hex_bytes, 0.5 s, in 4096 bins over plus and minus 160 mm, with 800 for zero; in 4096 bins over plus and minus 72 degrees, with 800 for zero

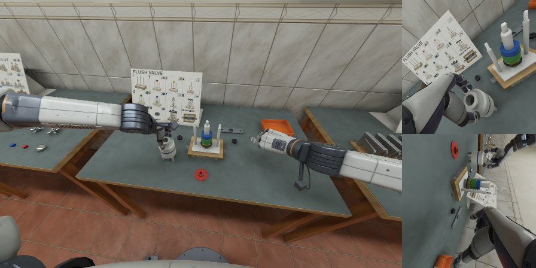R 270 420 380, 22 60 77, -95 -3 30, 70, tips 15 -12 123, 15 102 125, 6 43 75, -10 40 66, -22 39 59. L -153 423 389, 0 100 0, -13 0 -99, 56, tips 15 -11 125, 24 -82 126, 6 -81 125, -10 -42 59, -22 -41 53. Base. Head 3 45. Camera 542, 0 70 71, 100 0 0

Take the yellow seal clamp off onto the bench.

80080080080080080045D8008008008008008008008008008008008008008008008008008008008008006CA8007F28017FE82D80480180D80280180883D80380F838800800800800800
